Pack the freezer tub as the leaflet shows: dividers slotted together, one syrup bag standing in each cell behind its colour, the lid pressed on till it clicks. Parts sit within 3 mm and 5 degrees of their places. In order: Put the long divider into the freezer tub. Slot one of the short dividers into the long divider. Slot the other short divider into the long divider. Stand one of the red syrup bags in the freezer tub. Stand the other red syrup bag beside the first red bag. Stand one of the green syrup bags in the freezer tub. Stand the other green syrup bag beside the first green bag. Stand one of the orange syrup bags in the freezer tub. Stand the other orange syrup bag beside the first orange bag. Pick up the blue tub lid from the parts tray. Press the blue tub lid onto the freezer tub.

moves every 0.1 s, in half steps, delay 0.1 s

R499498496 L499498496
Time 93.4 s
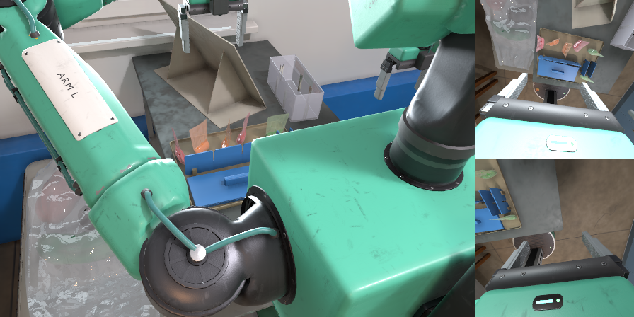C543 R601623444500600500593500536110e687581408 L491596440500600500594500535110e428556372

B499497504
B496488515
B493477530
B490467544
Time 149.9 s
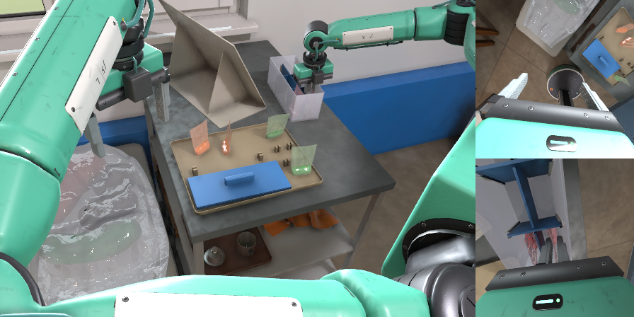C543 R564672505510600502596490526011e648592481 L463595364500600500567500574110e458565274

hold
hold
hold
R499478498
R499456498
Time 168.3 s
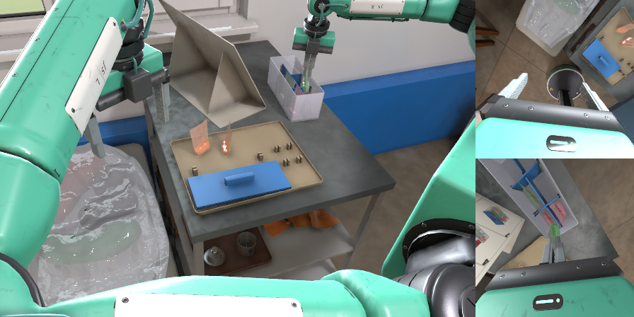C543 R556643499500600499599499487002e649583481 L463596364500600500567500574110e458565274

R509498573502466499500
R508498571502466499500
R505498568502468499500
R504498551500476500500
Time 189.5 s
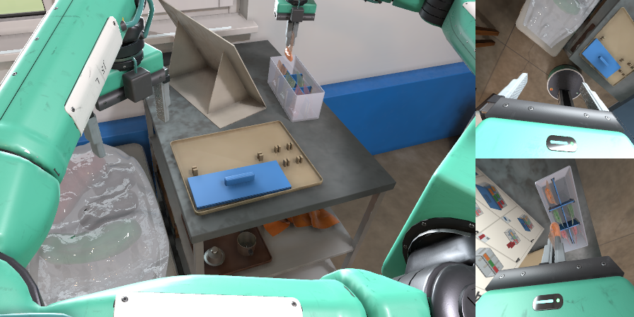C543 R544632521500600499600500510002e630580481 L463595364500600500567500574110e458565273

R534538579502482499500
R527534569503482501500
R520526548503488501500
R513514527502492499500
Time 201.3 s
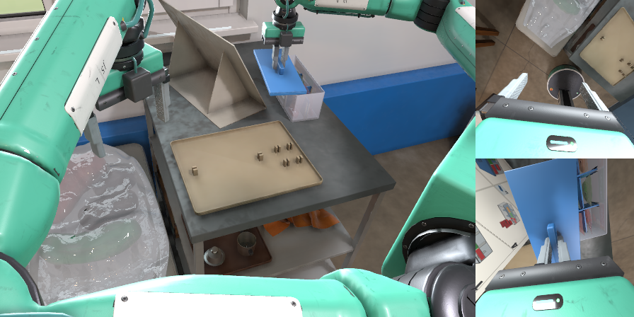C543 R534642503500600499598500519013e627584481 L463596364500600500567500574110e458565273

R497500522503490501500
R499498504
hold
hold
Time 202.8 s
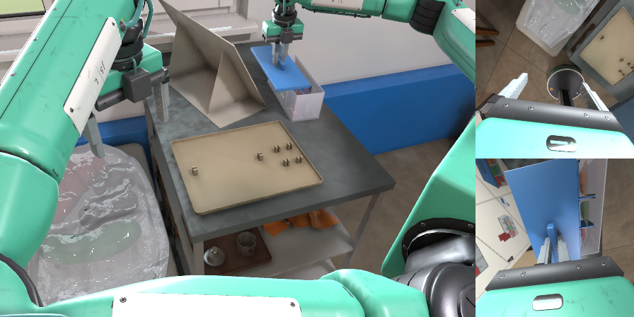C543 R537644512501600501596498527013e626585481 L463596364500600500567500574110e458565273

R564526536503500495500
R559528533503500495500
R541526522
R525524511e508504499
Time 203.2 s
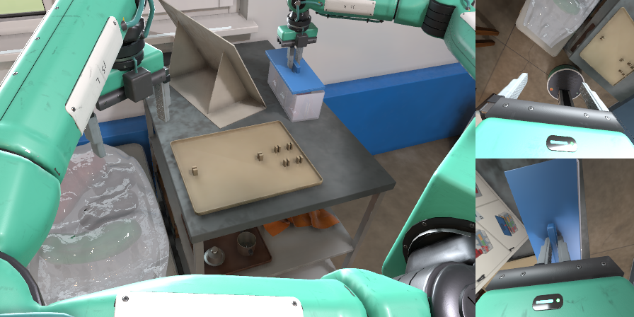C543 R550650520505600503596495527013e634588482 L463595364500600500567500574110e458565273

R509518501 Le499498504
R502508499e492504501
R503502501
R508502506
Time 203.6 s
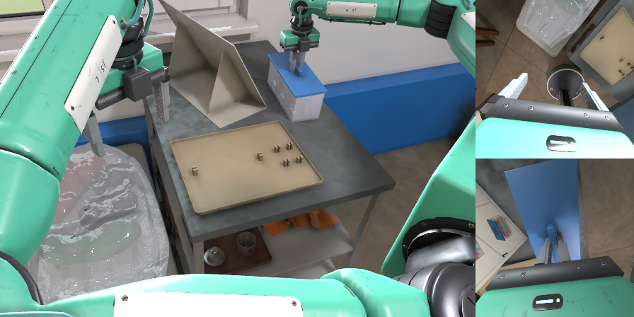C543 R552654521505600503596495527013e636588482 L463596364500600500567500574110e458564273

R507500508
R506500506
R506502504496500501500
R504504501496500506500
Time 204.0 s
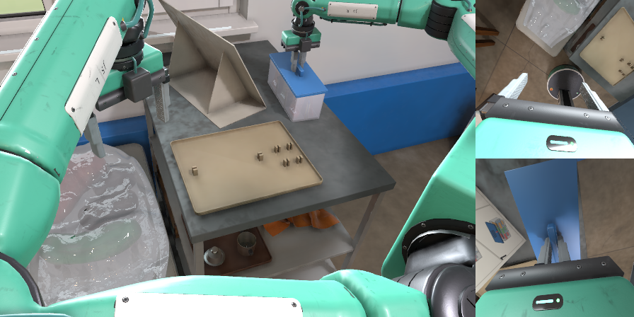C543 R553655523504600503596495527013e637589482 L463596364500600500567500574110e458565273

R504504499496502506500
R504504499497500503500
R502502499499500503500
hold
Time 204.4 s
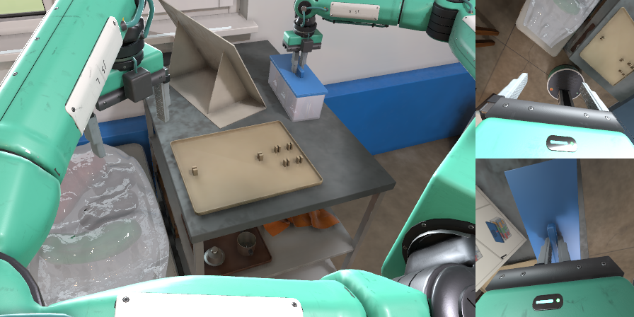C543 R553656523500600500596500527013e638590482 L463595364500600500567500574110e458565273

hold
hold
R501504497
R501510497
R502518499
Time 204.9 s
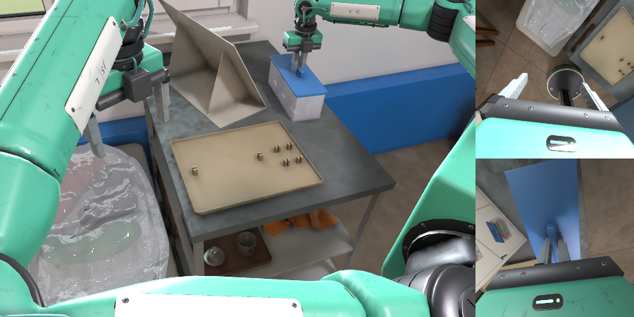C543 R553656523500600500596500527013e638590482 L463595364500600500567500574110e458565273

R502524499
R502530499
R502534499
R502534499
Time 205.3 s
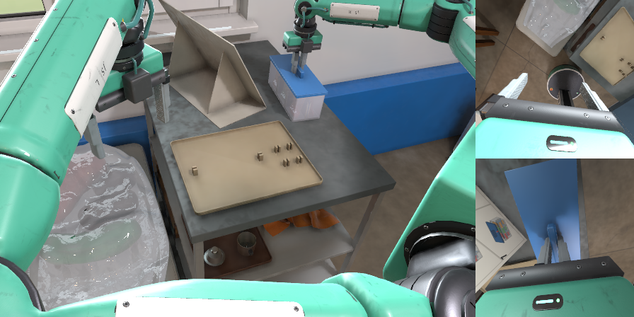C543 R553656523500600500596500527013e638591482 L463595363500600500567500574110e458565274

hold
R502528499
R502522499
R502512499
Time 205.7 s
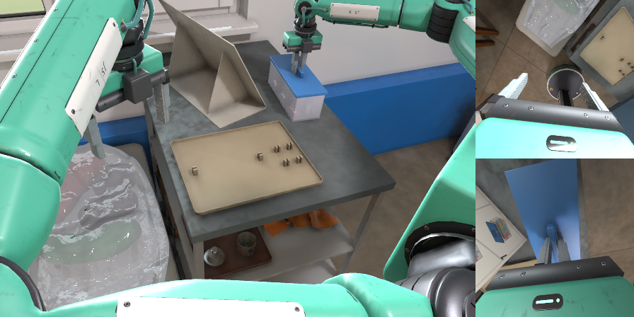C543 R553656523500600500596500527013e637591482 L463596363500600500567500574110e458565274

R502502499
R502496499
R502490499
R501486497
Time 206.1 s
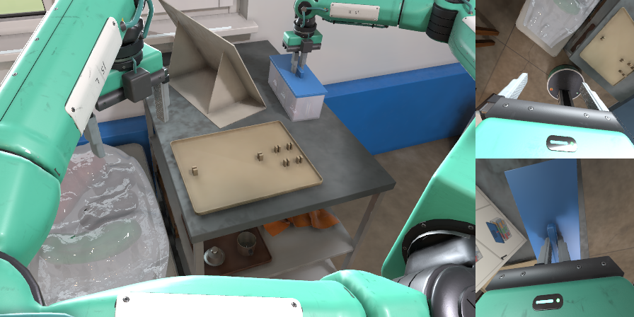C543 R553656523500600500596500527013e638591482 L463596364500600500567500574110e458565274

R501484496
R501486496
hold
hold
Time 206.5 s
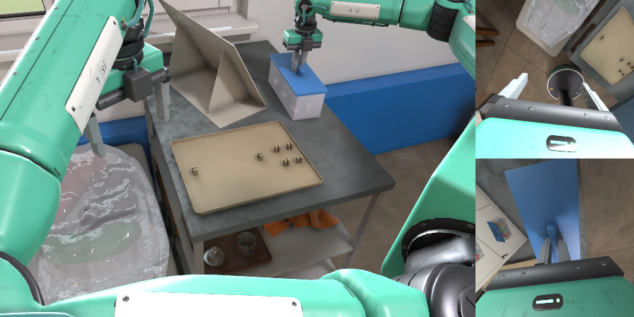C543 R553655523500600500596500527013e638590482 L463595364500600500567500574110e458565273

hold
hold
R501496497
R501500497
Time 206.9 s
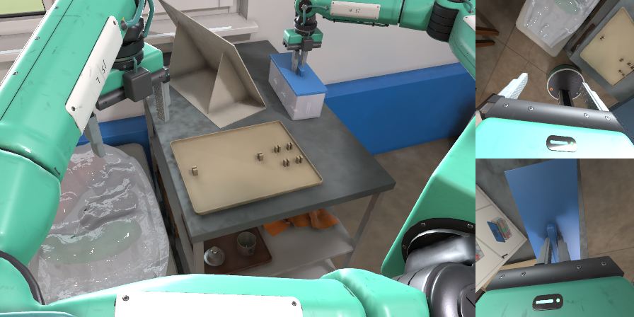C543 R553655523500600500596500527013e638590482 L463595364500600500567500574110e458565273

R501502497
R501502497
hold
R501498496500500500527
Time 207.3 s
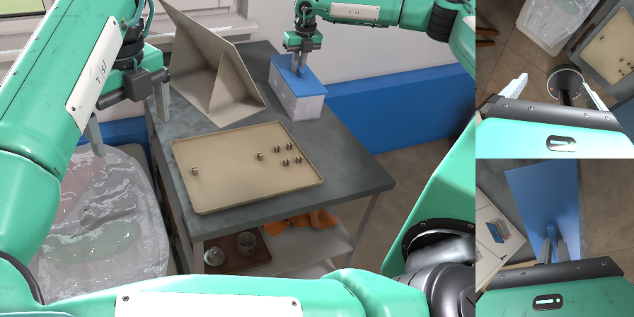C543 R553656523500600500596500527013e638590482 L463595364500600500567500574110e458565273

hold
hold
hold
R501496497
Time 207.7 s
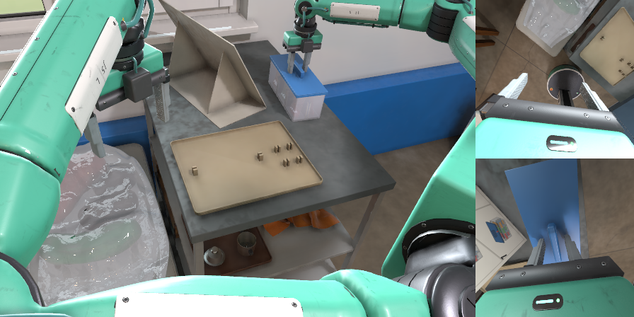C543 R553656523500600500596500527040e638590482 L463595364500600500567500574110e458565273

R502484499
R502468499
R501444496
R503426491
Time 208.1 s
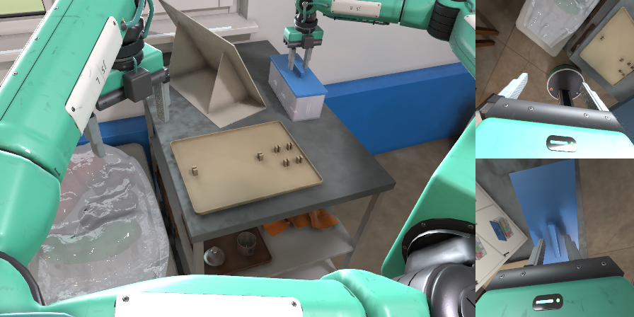C543 R553651523500600500596500527040e639589482 L463596364500600500567500574110e458565273

R508424474
R513430456
R517442442
R519456435e530482496
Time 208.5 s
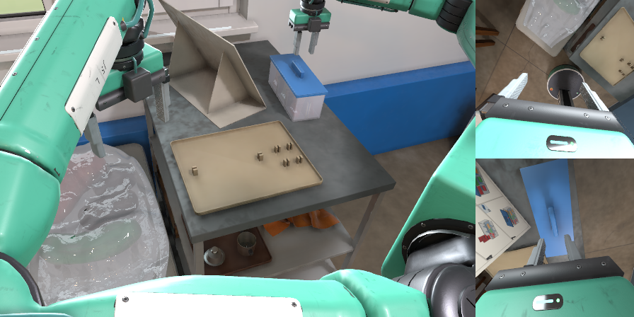C543 R555636516500600500596500527040e643584482 L463596364500600500567500574110e458565273

R516470446e522484497
R509482463
R504492480
R502496493
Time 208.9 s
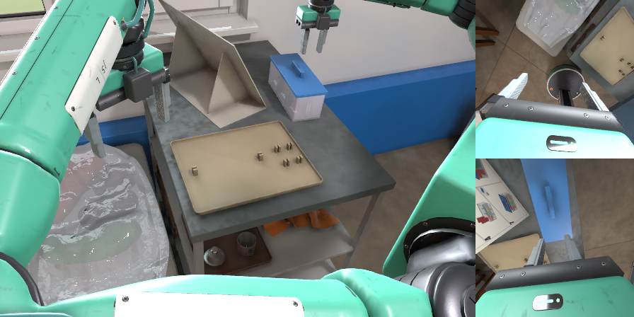C543 R558630506500600500596500527040e649581481 L463595364500600500567500574110e458564273

hold
hold
hold
hold
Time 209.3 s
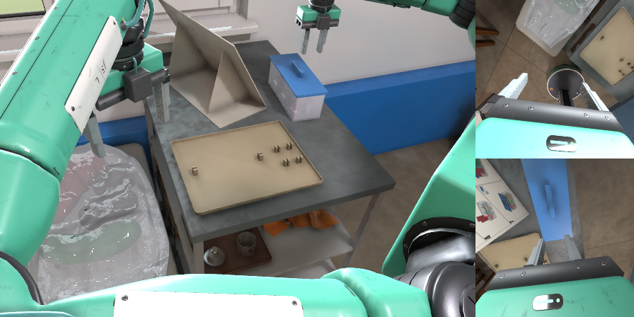C543 R558630506500600500596500527040e649581481 L463596364500600500567500574110e458564273

hold
hold
hold
hold
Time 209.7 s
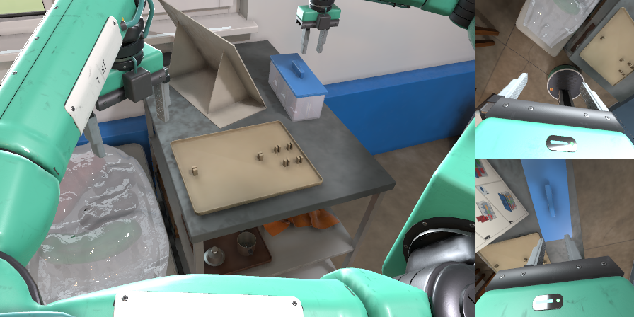C543 R558630506500600500596500527040e649581481 L463596364500600500567500574110e458564273

done
